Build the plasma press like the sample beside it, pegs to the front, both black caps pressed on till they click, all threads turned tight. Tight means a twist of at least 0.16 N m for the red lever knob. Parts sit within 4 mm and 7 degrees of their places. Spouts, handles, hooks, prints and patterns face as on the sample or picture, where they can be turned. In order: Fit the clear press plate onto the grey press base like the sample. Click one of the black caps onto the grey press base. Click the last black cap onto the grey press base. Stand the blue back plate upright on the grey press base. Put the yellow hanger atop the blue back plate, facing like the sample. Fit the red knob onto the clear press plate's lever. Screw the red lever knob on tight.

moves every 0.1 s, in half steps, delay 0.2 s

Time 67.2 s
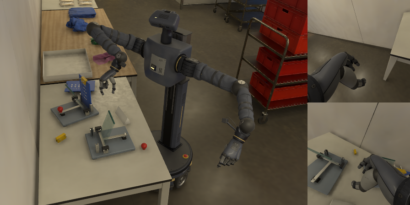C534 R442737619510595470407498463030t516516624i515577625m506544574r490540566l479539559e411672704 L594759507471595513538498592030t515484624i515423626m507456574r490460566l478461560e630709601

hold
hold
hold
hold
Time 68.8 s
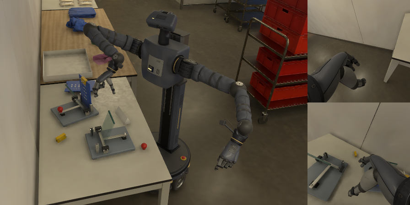C534 R441736618510595470407498462096t515489623i523605625m506597626r490540566l479539559e410672703 L593758506471595513538499593030t515484624i515423626m507456574r490460566l478461560e630709600

R499492502t500512501i500493500m500493499
R497476503t500517501i500489500m500489499
R488458513501502498500t500515501i500489500m500488500
R474442530503502497500t500513500i500489500m500487500
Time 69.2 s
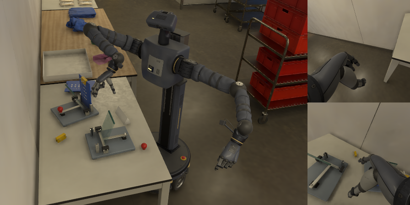C534 R441735618510595470407498462090t515495624i524598626m506601625r490540566l479539559e410671704 L593758506471595513538499593030t515484624i515423626m507456574r490460566l478461560e630709600

R460440546506504495500t500513500i500488500m500487500
R447448561507506492500t500512500i500489500m500488500e489494587
R436460570507508490500t500511500i500488500m500488500e489506595
R432470575510508488500t500509500i500488500m500488500e487520594
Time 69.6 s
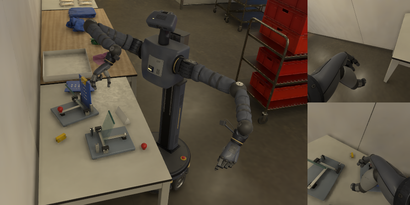C534 R434723626512595472406502465055t515513624i524583625m506584625r490540566l479539559e408669718 L593758506471595513538499593030t515484624i515423626m507456574r490460566l478461560e630709600

R432478577510510488500t500509500i500488500m500488500e491526589
R432486577510510488500t500508500i500494500m500490500e494530586
R430490576510510488500t500503500i500495500m500495500e498536581
R429494578511510487500t500499500i500498500m501500500e501538576
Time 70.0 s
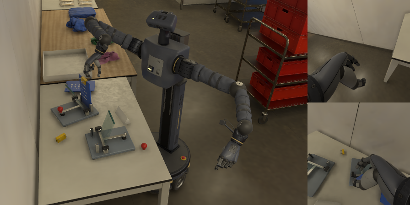C534 R420717642519595477405512472029t515525624i524568626m506569625r490540566l479539559e406674739 L593758506471595513538499593030t515484624i515423626m507456574r490460566l478461560e630709600

R429498578509508486500t501507498i499494499m500497499r500500499l500500499e505540571
R429498578508508488500t500502500i500499500m500499500r500499500l500499500e508538561
R429500578510510488500t501506499i500497499m500497499r500500499l500500499e510536556
R431502579508510488500t500498501i500502500m500501501r500500501l500500501e510536547
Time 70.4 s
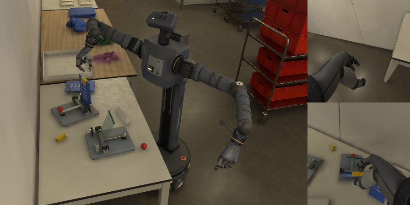C534 R405716660527594482405524479019t515530624i523563625m506565625r490540566l479539559e407683754 L593758506471595513538499593030t515484624i515423626m507456574r490460566l478461560e630709600

R432504577508510488500i500502500e511534545
R429510578508510488500
R429514578508508488500
R432520577508508488500
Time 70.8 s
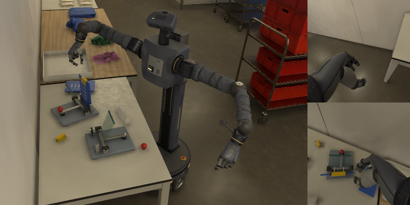C534 R390716677535592485407534488020t515529624i523565625m506565625r490540566l478539560e409691764 L593758506471595513538499593030t515484624i515423626m507456574r490460566l478461560e630709600

R432526575506510487500
R433536573507510485500
R436544570507510485500
R441554567508510488500
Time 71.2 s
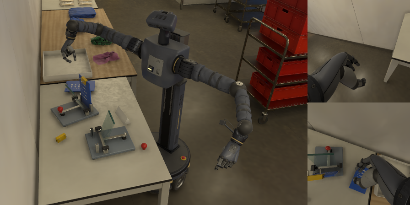C534 R375721694544589486410544496021t515529625i524565625m506565626r490540566l478539560e411697769 L593758506471595513538499593030t515484624i515423626m507456574r490460566l478461560e630709600

R445564562506508487500
R449572555506508487500
R455582549506510487500
R464590541504510487500
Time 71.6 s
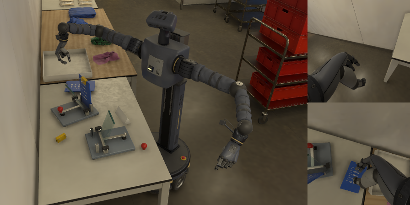C534 R363734708553584487416554504021t515529625i524565625m506565626r490540566l478539560e412700771 L593758506471595513538499593030t515484624i515423626m507456574r490460566l478461560e630709600

R471596531504510487500e495500488
R478600524506508487500
R482596517504508489500
R490592512502506492500
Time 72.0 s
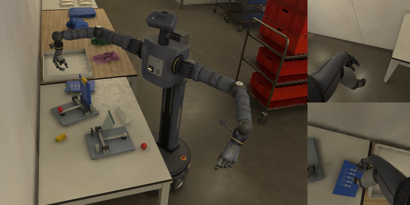C534 R355754717561578486423562512021t515529625i524565625m506565626r490540566l478539560e410701768 L593758506471595513538499593030t515484624i515423626m507456574r490460566l478461560e630709600

R494576506501504496500
R497556503501504498500
R499534502
R500514500
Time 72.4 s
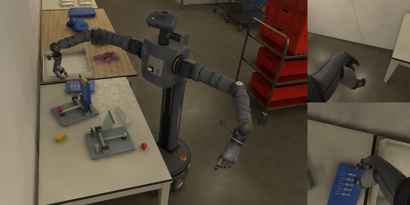C534 R354772719565574485427567516021t515529625i524565625m506565626r490540566l478539560e407703763 L593758506471595513538499593030t515484624i515423626m507456574r490460566l478461560e630709600

R500502500500500500500
hold
R500500500
hold
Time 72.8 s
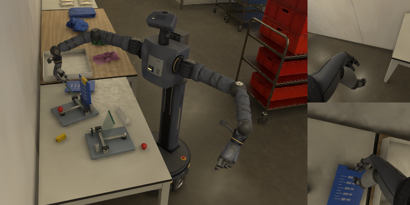C534 R353775719565574485428567517021t515529625i524565625m506565626r490540566l478539560e407703763 L593758506471595513538499593030t515484624i515423626m507456574r490460566l478461560e630709600

hold
R502522501
R502546501
R502550501
R504542499
R510530501
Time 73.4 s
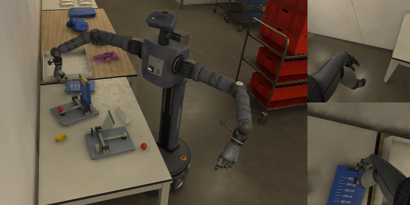C534 R354781719565574485428567517021t515529625i524565625m506565626r490540566l478539560e406705761 L593758506471595513538499593030t515484624i515423626m507456574r490460566l478461560e630709600

R516518503
R520506504
R522502503t500505500i500497500m500495500
R518500502t500506500i500496500m500494500
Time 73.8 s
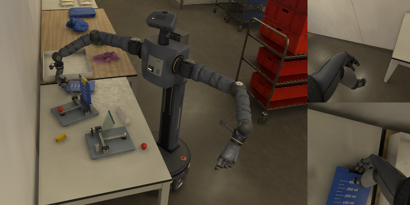C534 R356787719565574485428567517021t515529625i524565625m506565626r490540566l478539560e407706763 L593758506471595513538499593030t515484624i515423626m507456574r490460566l478461560e630709600

R514500502t500506500i500496500m500494500
Rt500505500i500501500m500499499
R504498501t500504499i500498500m500497499
Rt501511496i499494498m500493497r500500498l500500498
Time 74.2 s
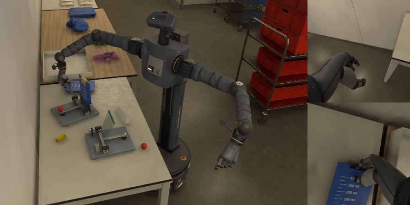C534 R360787720565574485428567517013t515534625i524562626m506560626r490540566l478539560e409706766 L593758506471595513538499593030t515484624i515423626m507456574r490460566l478461560e630709600

Rt502518493i498489496m499489495r500500497l501500497
R500500500t502518492i498488496m499488494r500500497
Rt502518493r500500497l501501497
R500498500r500500497
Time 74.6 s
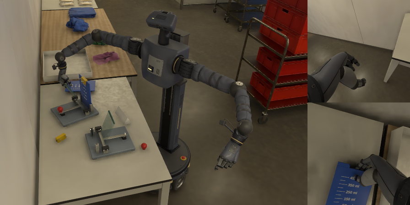C534 R360787720565574485428567517008t515538624i523561625m506560625r490540564l479539558e409706766 L593758506471595513538499593030t515484624i515423626m507456574r490460566l478461560e630709600

R500490500497500501500r500500497l501500498
R502480501495500503500m499489495r500500497l500500498
R504468501491498501500
R508458502489498501500r500501497l500500498
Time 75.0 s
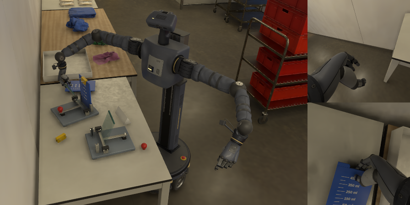C534 R360786720565574484428567516007t515538623i523560625m506559625r490540561l479540555e410706768 L593758506471595513538499593030t515484624i515423626m507456574r490460566l478461560e630709600

R511452504487498502500
R513450504487496502500t502515494m500489495l500501498
R520452504485494500500
R524452503485494500500t501512496i499491497m499487494r499502500
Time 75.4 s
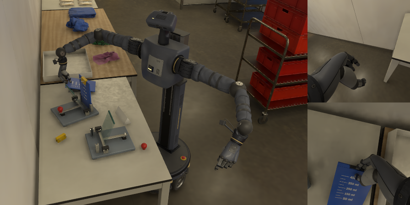C534 R362777720565573479427567509003t515542622i523559625m506559625r491540557l479540552e414707775 L593758506471595513538499593030t515484624i515423626m507456574r490460566l478461560e630709600

R528448505487494500500
R534446505487492500500t502511495m499486493r499502500l500501499
R540448506487490500500
R546450506489490503500
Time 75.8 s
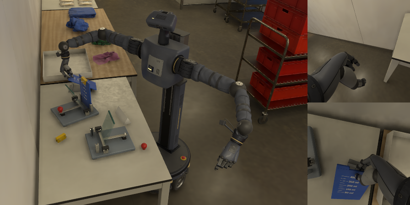C534 R367766721565572475426567499002t514542623i523558624m506560626r490542556l478541551e420709782 L593758506471595513538499593030t515484624i515423626m507456574r490460566l478461560e630709600

R551454506491494516500e549532543
R556456507493498529500
R558460508493500536500t504512495i499495498m499485492r500501500
R556464507495500536500
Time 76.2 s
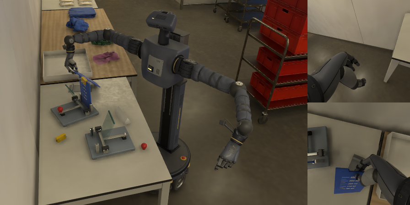C534 R377756722559576473420559490002t513541622i523556624m506560626r490542555l478542551e432715792 L593758506471595513538499593030t515484624i515423626m507456574r490460566l478461560e630709600

R549462505495500534500
R541458504494500534500
R530450503494500534500e549530518
R524444503494500532500e537530510
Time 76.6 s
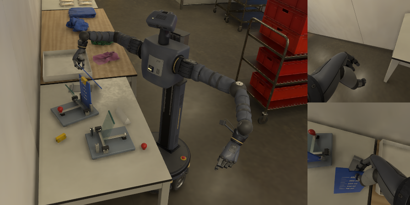C534 R388749724536589470407534489002t513541622i523556624m506560626r490542555l478542550e447722800 L593758506471595513538499593030t515484624i515423626m507456574r490460566l478461560e630709600

R515436500496498518500t506513496i499497499m499484492e504512499
R505432497500498506500t504515495i499496499m499488494e474492490
R500424492t501518493i499494498m499493496e455480484
R502414486
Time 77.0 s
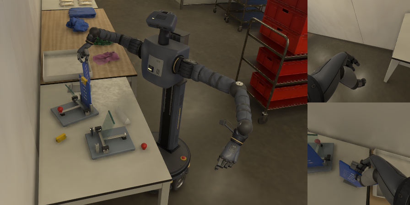C534 R392736724518593468402515488002t517538624i523557624m506554623r490543555l478542550e449725800 L593758506471595513538499593030t515484624i515423626m507456574r490460566l478461560e630709600

R507402477498498499500i499492498m500492497
R510398469497496501500
R511402459497496501500
R512406449497496501500
